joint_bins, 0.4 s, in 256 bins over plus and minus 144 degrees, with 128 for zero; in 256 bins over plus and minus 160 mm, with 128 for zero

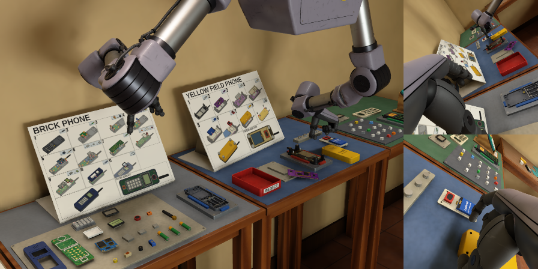R joints -17 11 81 -27 -72 111, 260 -459 59, 3 0 -100, -14 -99 -1, 35, tips 15 12 112, 24 81 114, 5 44 74, -11 40 66, -27 37 59. L joints -18 53 125 90 -68 -58, 320 281 293, 0 -17 -99, -18 97 -17, 96, tips 15 12 123, 26 -105 124, 5 -106 125, -16 -106 122, -40 -102 103. Torso joints 736. Base. Camera -834 987 767, 73 -58 -36, -63 -78 -3

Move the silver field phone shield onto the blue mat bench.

126 118 130 118 126 128 93 128 128 128 128 128 128 128 128 128 128 128 128 128 128 128 128 128 128 128 128 128 255 128 128 128 128 128 128 128 128 128 128 128 128 128 128 128 128 128 128 128
